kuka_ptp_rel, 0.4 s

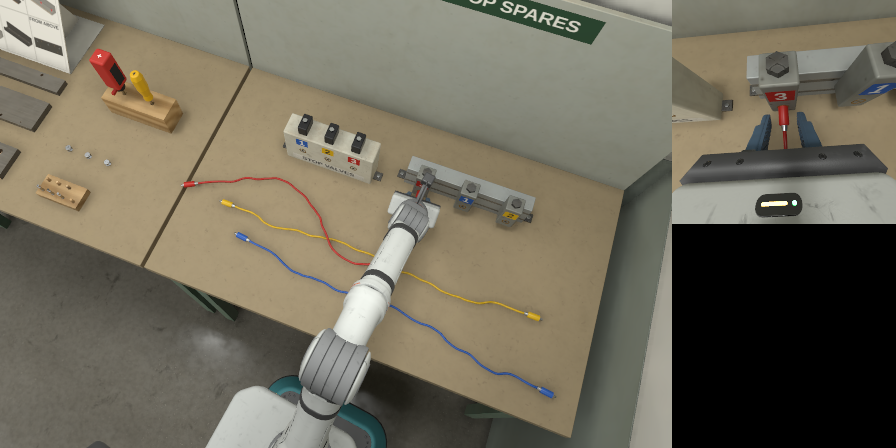R joints -1 24 97 11 20 -15, 733 21 68, 63 7 -77, 11 -99 0, 36. Torso joints 328. Camera 185 -40 1250, 31 17 -93, 46 -89 0

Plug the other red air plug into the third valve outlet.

PTP_REL {A1 2.47, A2 -2.63, A3 0.63, A4 18.00, A5 5.93, A6 -26.83}
